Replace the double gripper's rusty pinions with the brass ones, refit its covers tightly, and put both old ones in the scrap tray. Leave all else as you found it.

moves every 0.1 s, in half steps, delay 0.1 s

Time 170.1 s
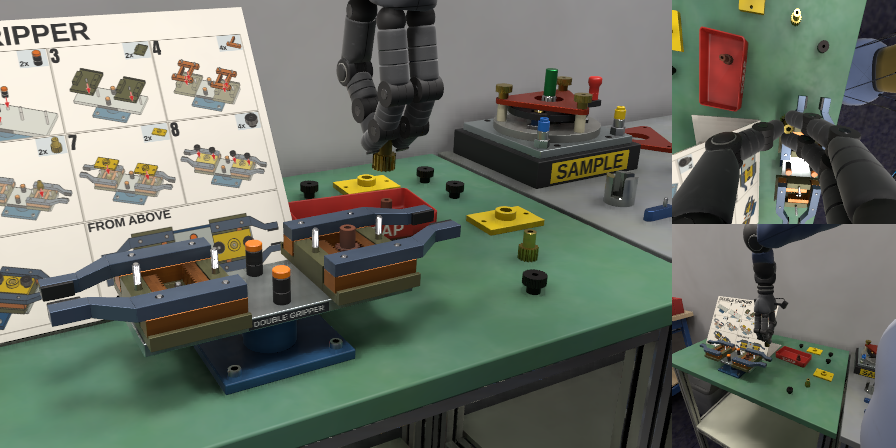C522 R506545427501600500547500412000t500489676i515511678m485507677e601430463

R404498417499502503500e401506452
R407500419e404510448
R408500421499502503500e407512446
R414502425e415514447
R426510434e424518451
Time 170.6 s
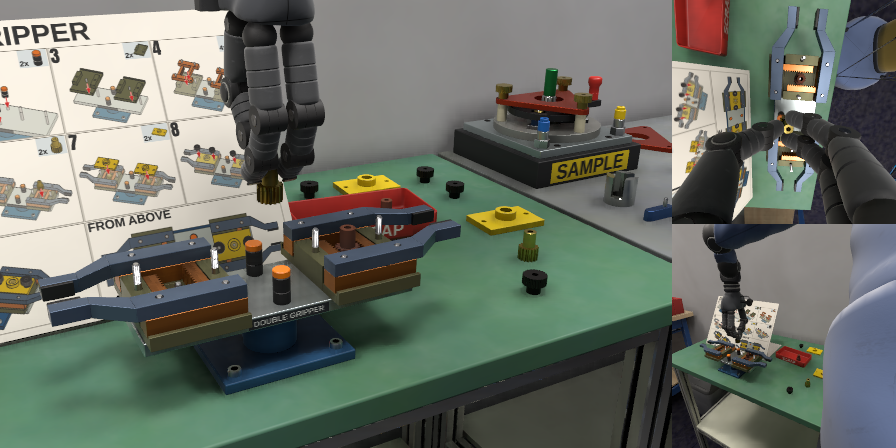C522 R480545406501600500546500411000t500489676i515511678m485507677e574431448

R439518446501502502500i500495498m500499500
R459528463
R475534477
R489532488i500496499m500497499
R497522495
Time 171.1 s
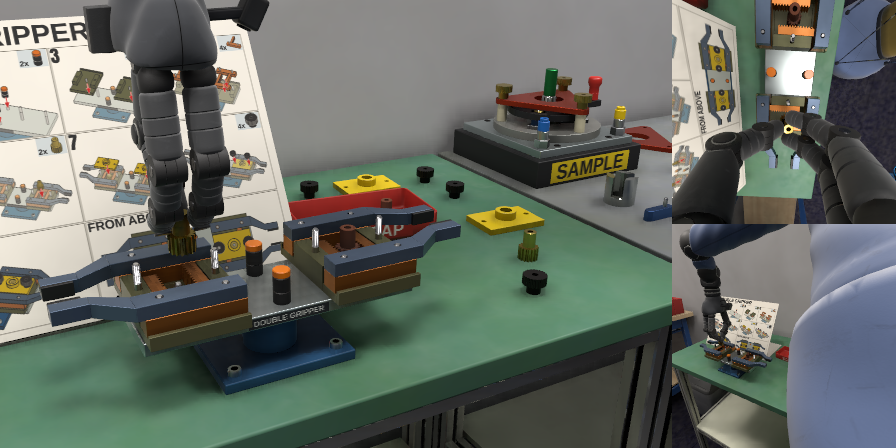C522 R467552395501600500545500411000t500489676i515511678m485507678e562437441

R501512497
R502506499
hold
hold
hold
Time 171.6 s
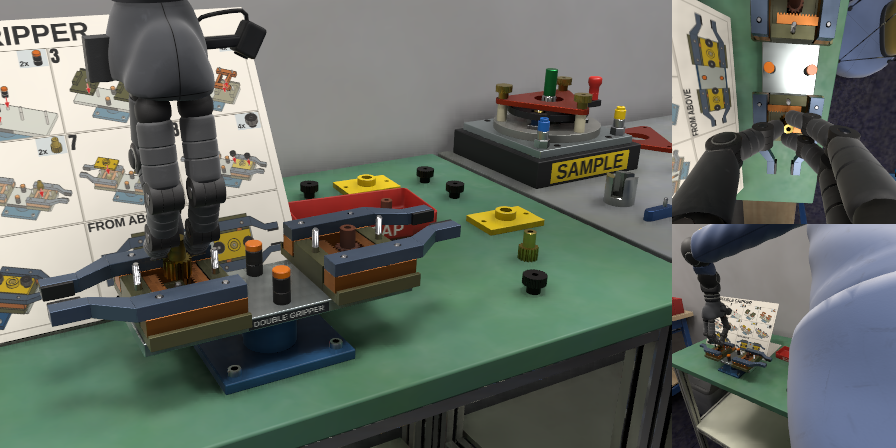C522 R467555395500600500545500411000t500489676i515511679m485507678e562438442

R500498496
R500500496
R502502495
R500504496
R501506497
R501508497
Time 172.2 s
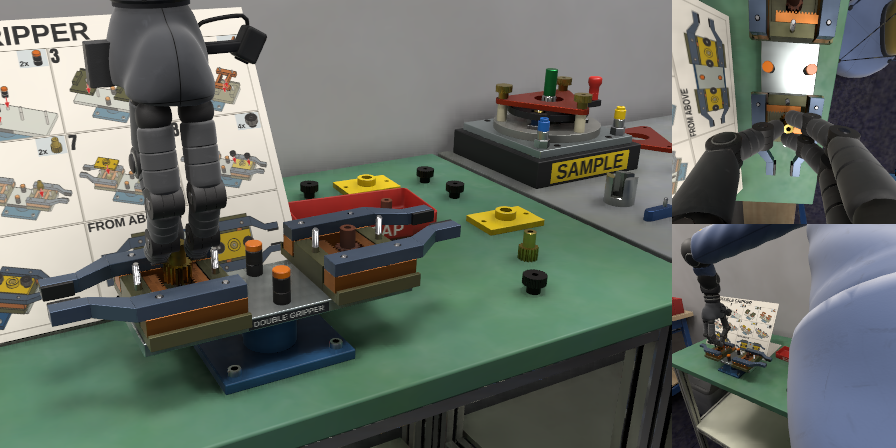C522 R467557395500600500545500411000t500489676i515511679m485507678e561439442

R499508498
R499508498
R499508498
R499506498
R497506499
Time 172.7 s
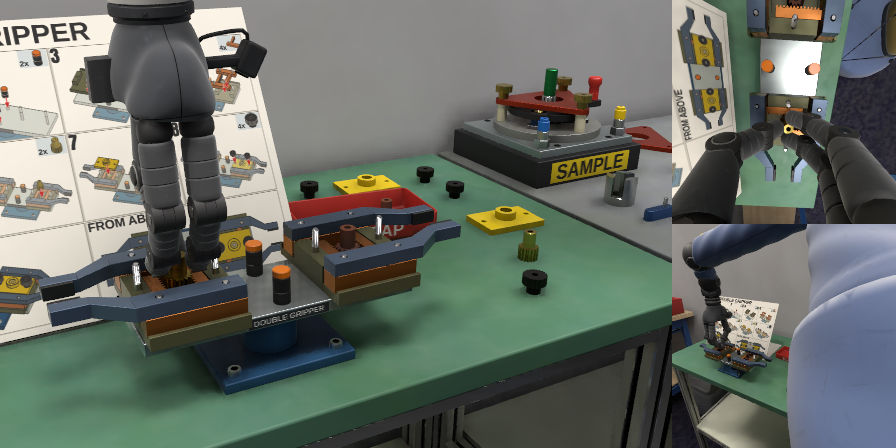C522 R467559395500600500545500411000t500489676i515511679m485507678e560441443

R499506498
R501506497
hold
hold
hold
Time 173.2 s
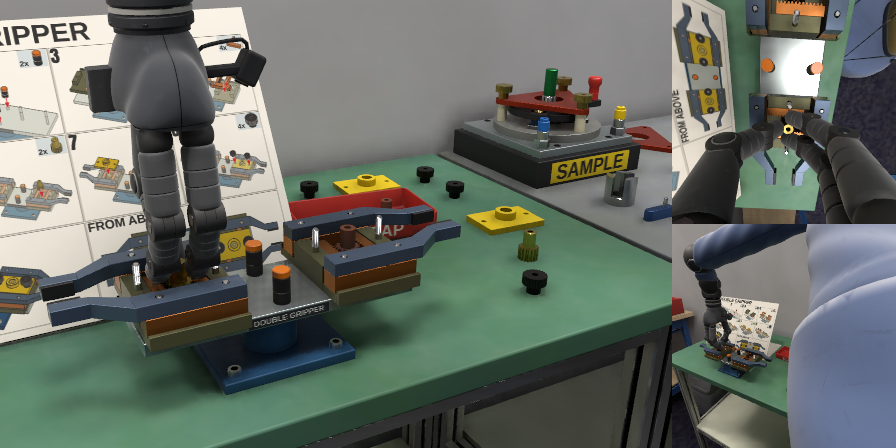C522 R467561395500600500545500411000t500489676i515510679m485507678e560442443

hold
hold
R500496496t500502499i500497498m500499499
R502494495t500498500i500501499m500504500
R504494494t500494500i500506499m500509500
Rt500493500i500507500m500510501
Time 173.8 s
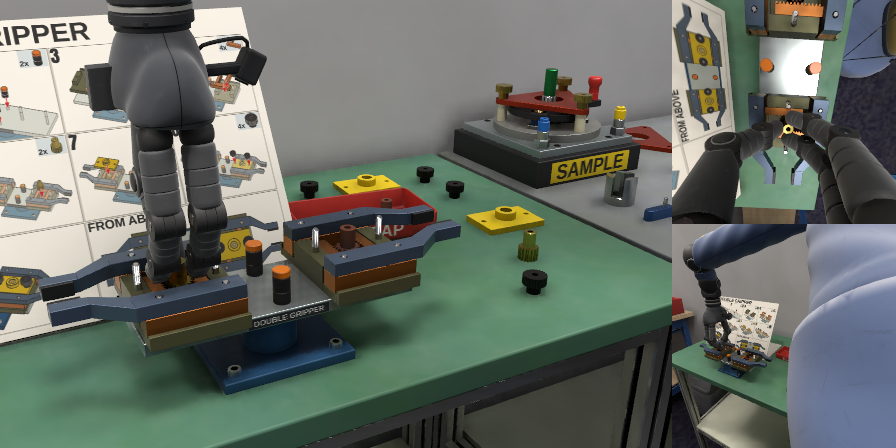C522 R467560395500600500545500411002t500486676i515512678m485509677e560441443

R500496496t500494500i500507500m500510501
Ri500503500m500505500
Rt500499500i500501500m500502500
R501498497
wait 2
R501482497e504490495
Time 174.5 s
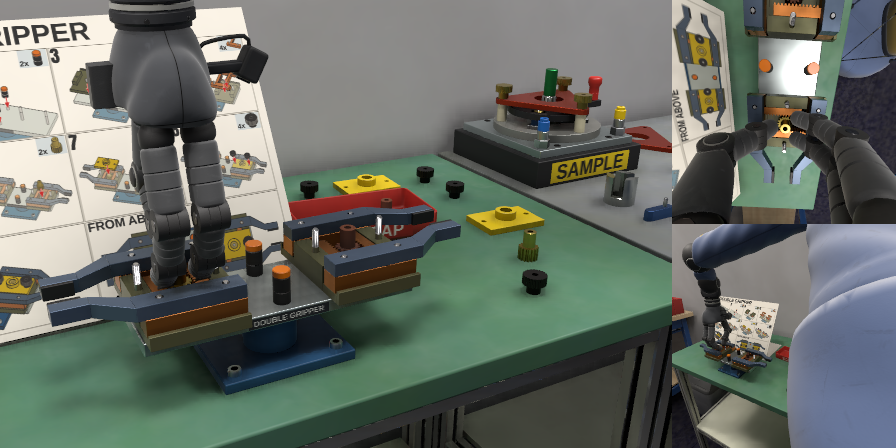C522 R468560395500600500545500411015t500481676i515518678m485518678e560441443

R501468497e510482493
R507460501e515480499
R519460506e524480508
R539466518e539482523
R558476526e552486536
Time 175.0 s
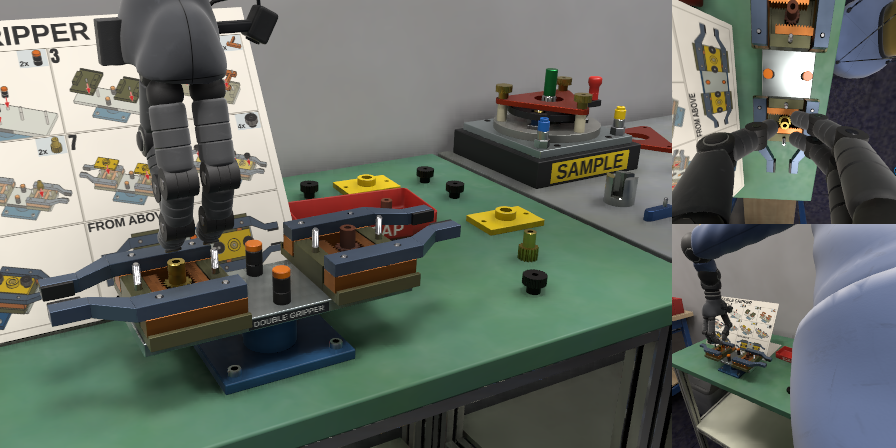C522 R472551397500600500545500411015t500481676i515518678m485518678e567435444

R575484536e565488548
R585490540e572492553
R582496537e568496549
R573500532e562498542
R562504529
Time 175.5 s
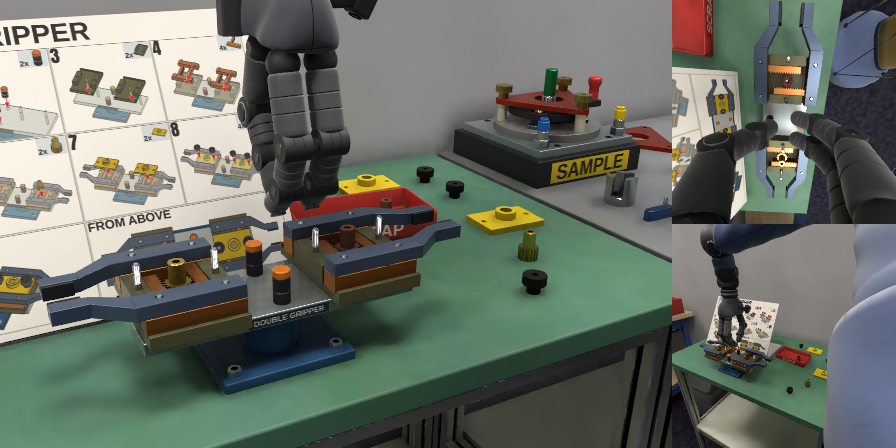C522 R493549407499600500545501411015t500481676i515518678m485518678e586432457

R552506523
R539512516
R525514510
R513510504
hold
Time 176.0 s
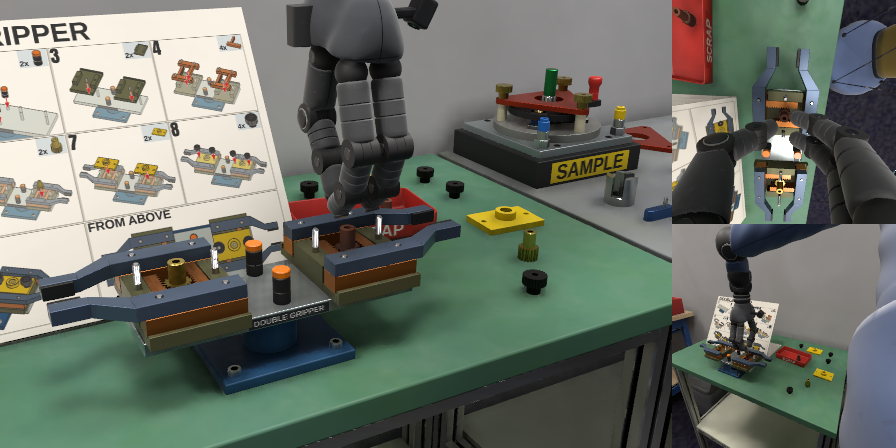C522 R503553412500600500545500411015t500481676i515518678m485518678e593434463

hold
hold
R499510498
R499522498500498500500
R501528497
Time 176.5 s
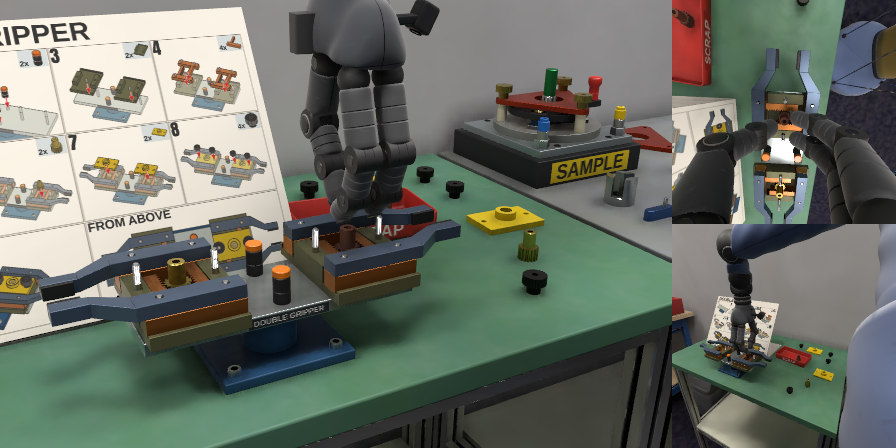C522 R503554412500600500545500411015t500481676i515518678m485518678e593435463

R500526496e492514506
R500520496
R500512496
hold
hold
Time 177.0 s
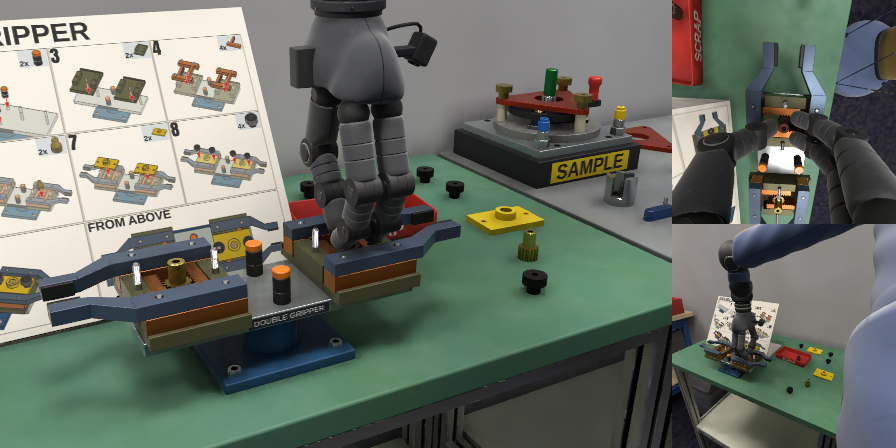C522 R503560412500600500545500411015t500481676i515518678m485518678e591438464

hold
R499498498t500505500i500495500m500495500
R498498501500502500500
R498498501t500505500m500495500
R498498501t500499500i500495500m500495500
Rt500499500i500495500m500495500
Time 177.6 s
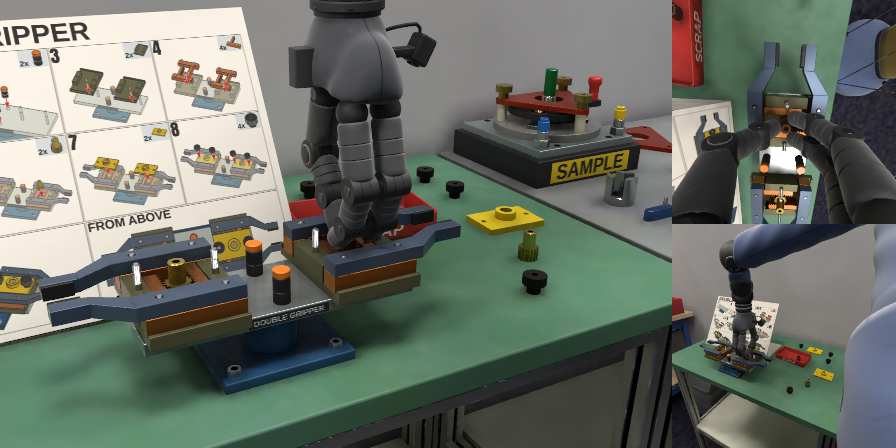C522 R502560413500600500545500411006t500485677i515513678m485513678e591438465

R499498498i500495500m500495500
Rt500501500i500499500m500499500
Rt500505499i500498499m500498499
Ri500498499m500497499
hold
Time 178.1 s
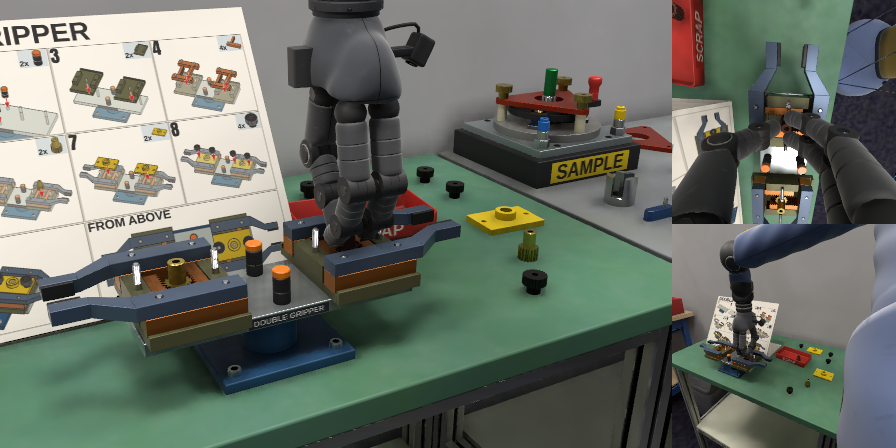C522 R502560413500600500545500411001t500486676i515509678m485509678e591438465

R501498497t500503499m500497499
Rt500504499i500497499
hold
hold
R499494498
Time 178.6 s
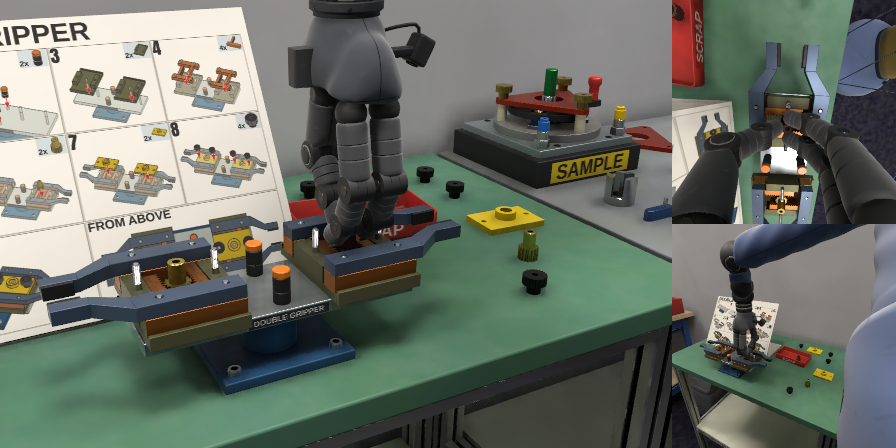C522 R502560413500600500545500411000t500487676i515509678m485509678e591438465

R499490498
R501484497
R501478497
R500472496
R500468496
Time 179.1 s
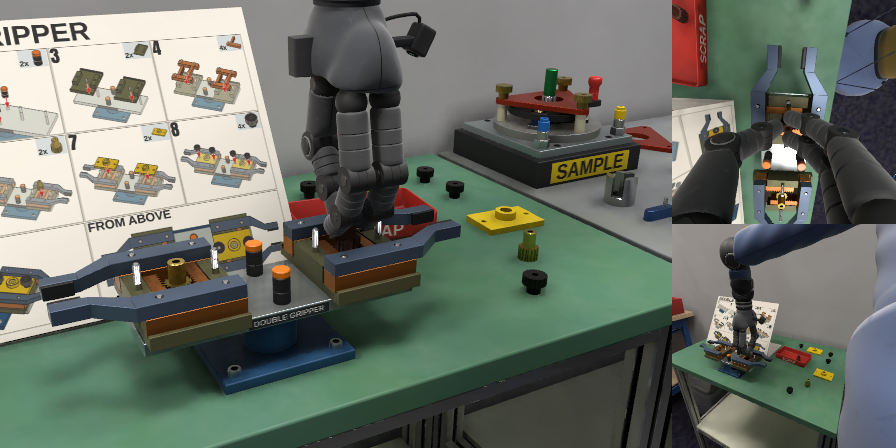C522 R502557413500600500545500411000t500487676i515509678m485509678e592436464

R499464498
R501464502e512482494
R502464513500498500500e521482496
R504466529500494500500e526486502
R509476556499490498500e534494514
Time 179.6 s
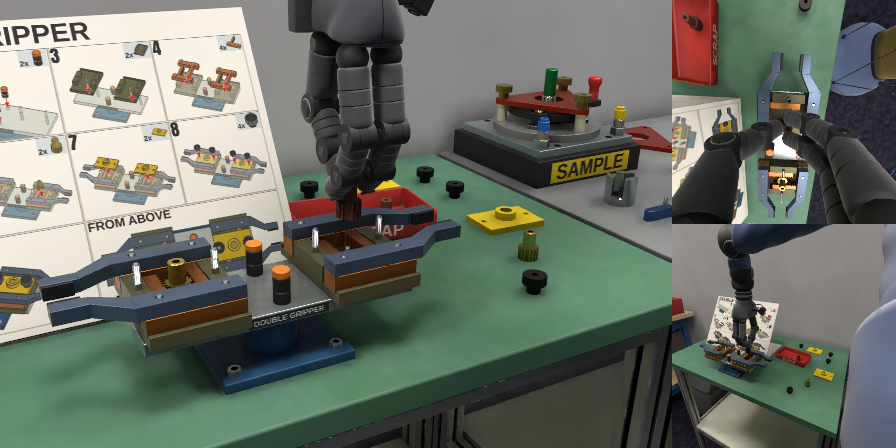C522 R502549414500600500545500411000t500487676i515509678m485509678e596432463

R513482579499488498500e541498519
R513490596500486500500e548504523
R514494607502486499500e546508524
R513496613502486499500e540508520
R506498614502484499500e531506518
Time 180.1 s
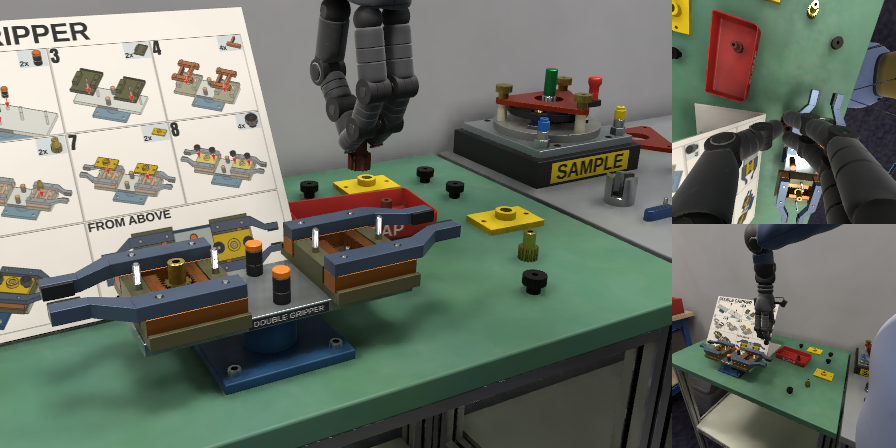C522 R506545440500600499556499417000t500488676i515509678m485509678e610432468

R497498605502484499500e515508512
R486500592503486501500e499508507
R479510569503486501500
R476524550503486501500
R479548533503486501500
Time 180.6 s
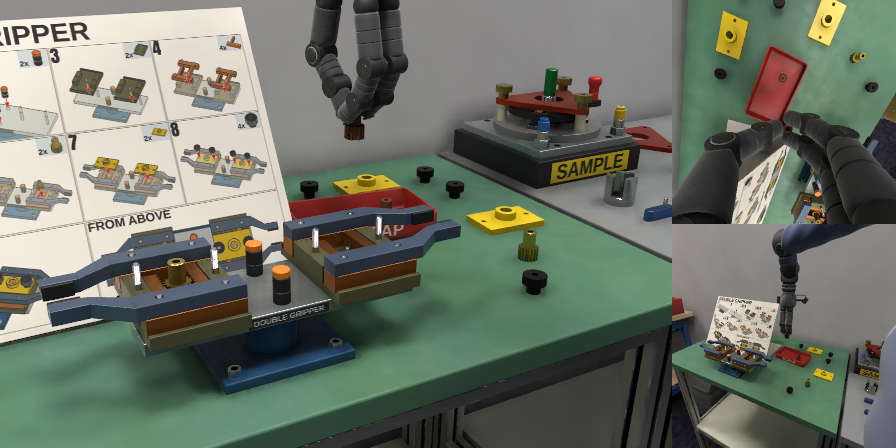C522 R504546464500600498567499425000t500488676i515509678m485509678e611433470

R485566523503484501500
R492570511503486501500e476536515
R497562504503490501500e482530514
R499550498501492502500e487530514
R501536497
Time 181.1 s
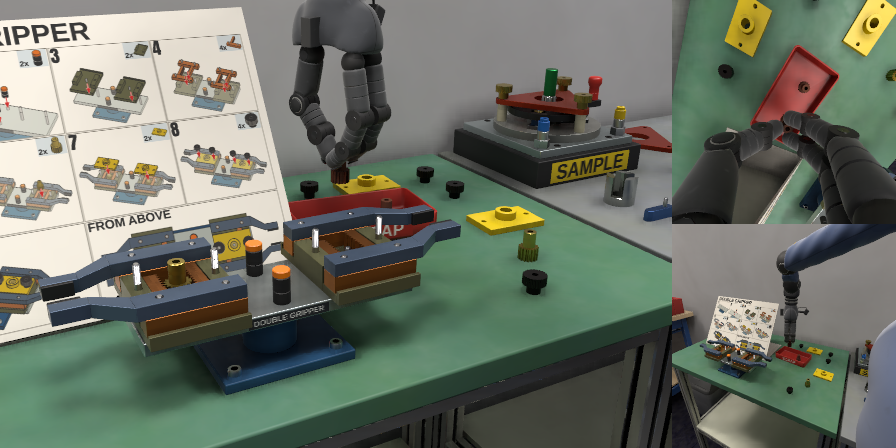C522 R501564471500600500576499435000t500488676i515509678m485509678e604442474

R501520497
hold
hold
hold
R500512496
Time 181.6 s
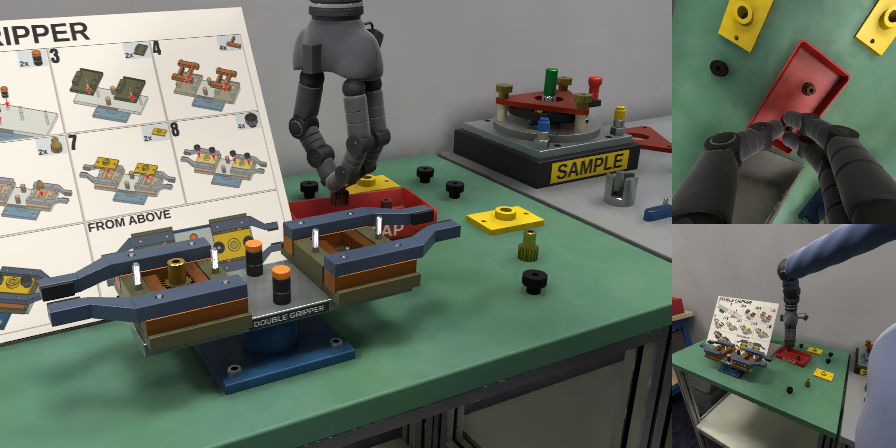C522 R501568471500600500577500436000t500488676i515509678m485509678e604444475

R500526496
R501532497
R501528497
R501522497
R501514497
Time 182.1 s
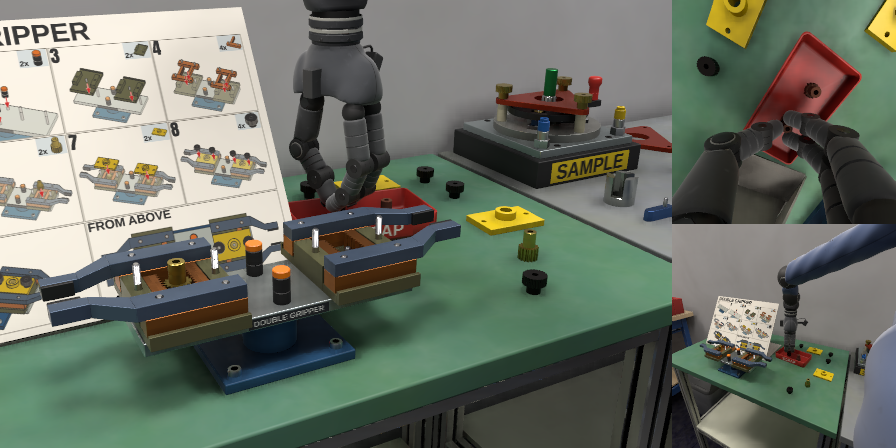C522 R501576471500600500576500436000t500488676i515509678m485509678e602449477

R501506497
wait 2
Rt500502499i500499499m500499499
Rt500498500i500504500m500504500
Rt500493500i500509500m500509500
Rt500492501i500511501m500510501
Ri500509501m500510501
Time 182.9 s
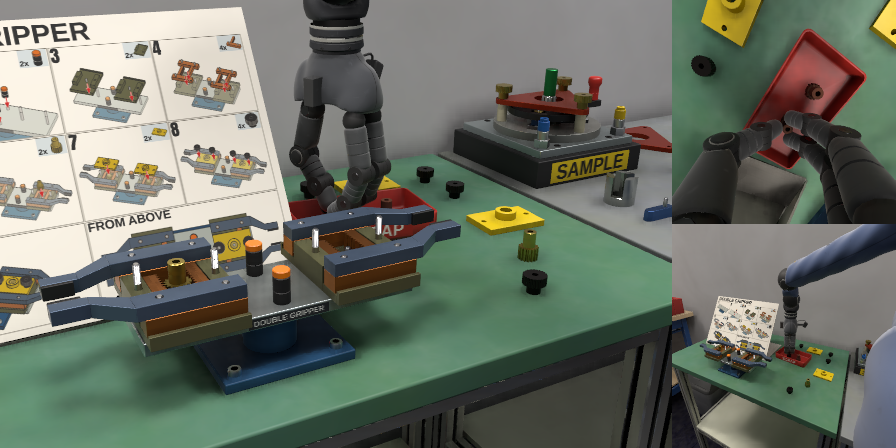C522 R501577471500600500576500436007t500484676i515513677m485513678e602450477

Rt500497500m500505500
Rm500502500
hold
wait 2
R500488496t500497500i500503500m500503500
R500480496
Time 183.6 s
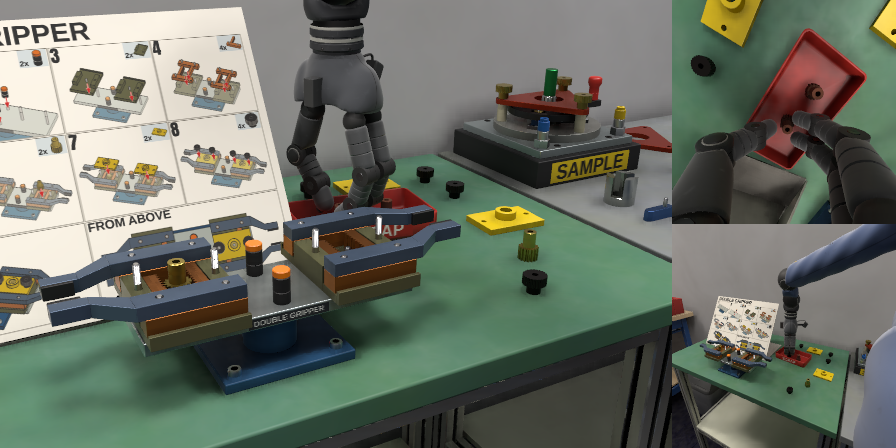C522 R501577471500600500576500436018t500479677i515520678m485520678e603449477

R499470498t500497500
R501466497m500501500e499482489
R512466494e509480491
R529470487e525484501
R553476480
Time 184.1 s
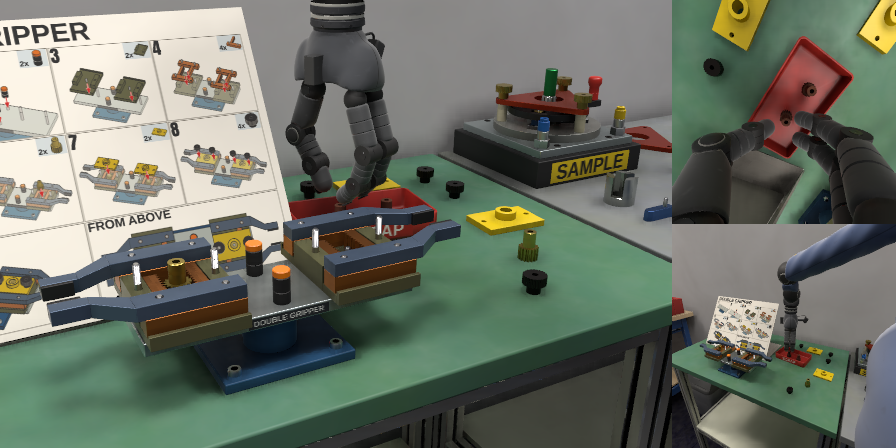C522 R503569470500600500576500436024t500476677i515523678m485523678e607444476

R573484472
R590488465
R601490460e579492514
R604494458
R601496460
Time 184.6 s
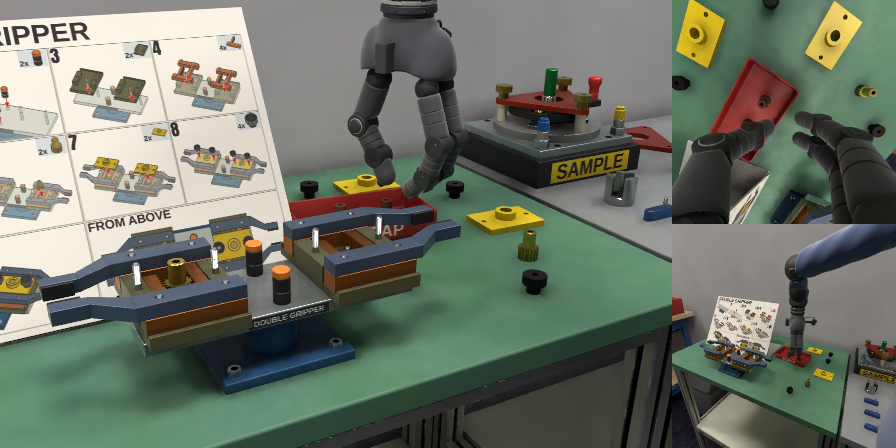C522 R523567463499600500576501436024t500476677i515523678m485523678e624441479

R594498463
R586500465e566502507
R572502470
R562504475
R546510481
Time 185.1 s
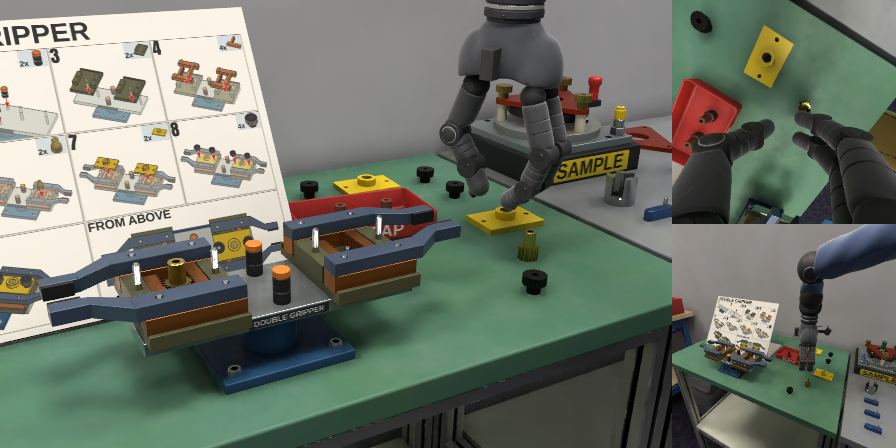C522 R547567453499600500576501436024t500476677i515523678m485523678e644441481

R531510486501500497500
R516506492
hold
hold
hold
